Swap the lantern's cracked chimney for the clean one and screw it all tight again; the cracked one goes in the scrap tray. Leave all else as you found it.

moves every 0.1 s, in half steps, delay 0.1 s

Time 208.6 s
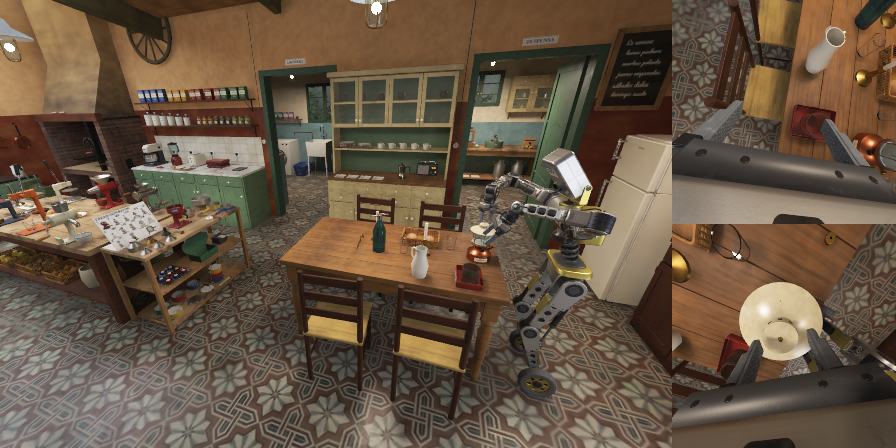C525 R746697679500600500595500530063e807643723 L687675568451585520538500593110e755623498

R556516590e590518530
R556524590
R552534585
R551544583
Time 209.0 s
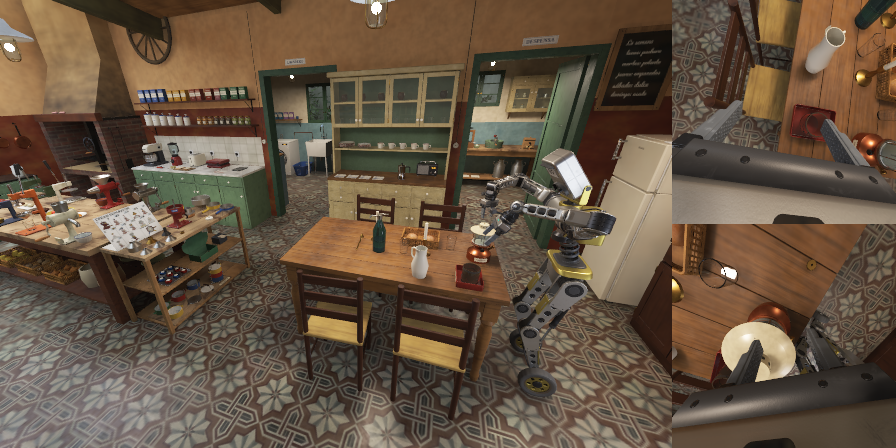C525 R758701698499600500595501530063e826649729 L687675568451585520538500593110e755623498

R549554578
R545562573
R539572564
R533582554
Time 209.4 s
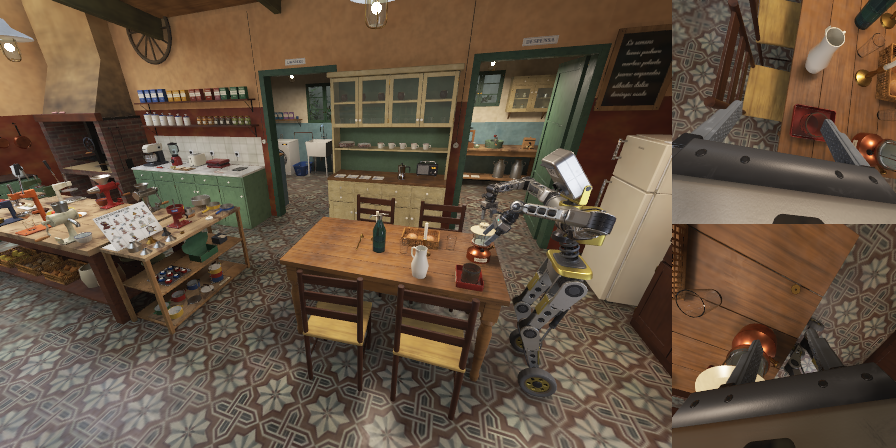C525 R768714715500600500595500530063e840656729 L687674568451585520538500593110e755623498

R524592540
R517600528
R509604514500500500500e484512504
R504604505e469510503
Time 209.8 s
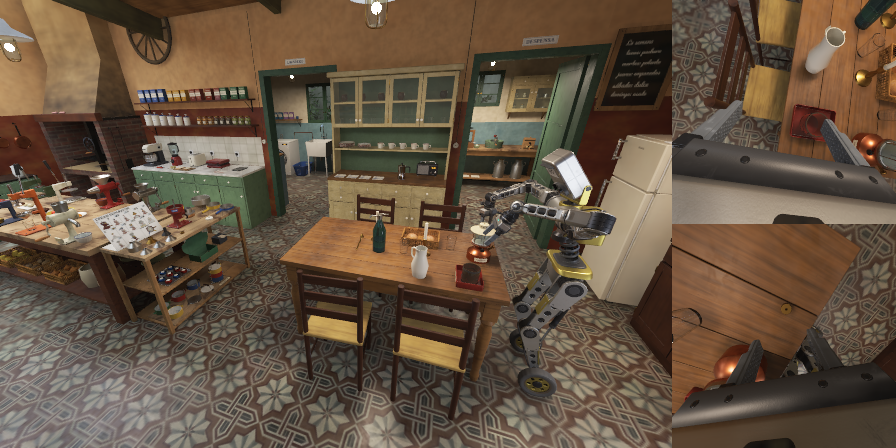C525 R774735723500600500595500530063e841659729 L687674568451585520538500593110e755623498

R501602502
R500596500
R499576498
R498550501
